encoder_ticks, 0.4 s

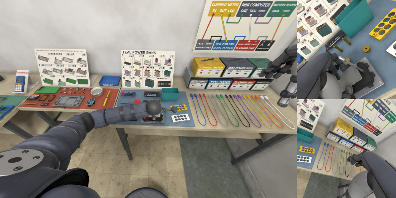R joints 113 53 -69 120 -93 102 -114, 445 -193 440, 0 0 -100, 100 0 0, 96, tips 15 -12 123, 21 106 124, 4 106 125, -13 107 122, -28 104 102. L joints 44 31 -64 104 16 -91 75, 543 143 36, -1 4 -100, -95 -30 0, 22, tips 17 -21 107, 17 -72 108, 6 -43 68, -10 -41 60, -21 -40 54. Torso joints 759. Base. Camera 126 28 620, 66 24 -71, 34 -94 0
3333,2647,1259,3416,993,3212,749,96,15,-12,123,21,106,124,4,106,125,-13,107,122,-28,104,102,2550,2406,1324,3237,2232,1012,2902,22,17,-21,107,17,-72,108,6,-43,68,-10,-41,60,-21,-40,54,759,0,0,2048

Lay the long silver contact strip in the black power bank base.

3333,2647,1259,3416,993,3212,749,96,15,-12,123,21,106,124,4,106,125,-13,107,122,-28,104,102,2539,2409,1319,3228,2224,1034,2900,7,17,-23,105,18,-67,107,6,-44,68,-10,-41,60,-21,-40,54,759,0,0,2048
